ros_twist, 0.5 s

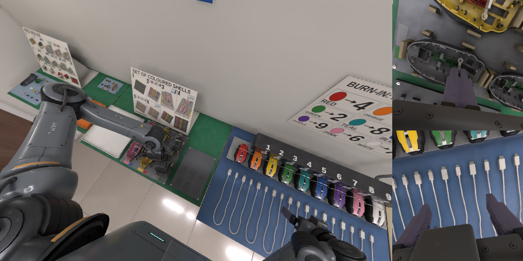R 296 -403 147, 34 0 -94, 0 -100 0, 94. L 274 236 45, 0 0 -100, 98 19 0, 2. Base. Head 25 66. Camera 214 25 794, 37 17 -91, 42 -91 0

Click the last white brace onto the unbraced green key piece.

right_twist: {linear: {x: 0.000, y: 0.000, z: 0.000}, angular: {x: 0.00, y: 0.00, z: 0.00}}
right_gripper: {position: 0.094}
left_twist: {linear: {x: 0.000, y: 0.001, z: 0.000}, angular: {x: -0.01, y: 0.01, z: 0.00}}
left_gripper: {position: 0.017}
cmd_vel: {linear: {x: 0.000, y: 0.000}, angular: {z: 0.000}}
head: {pan: 0.00, tilt: 0.00}
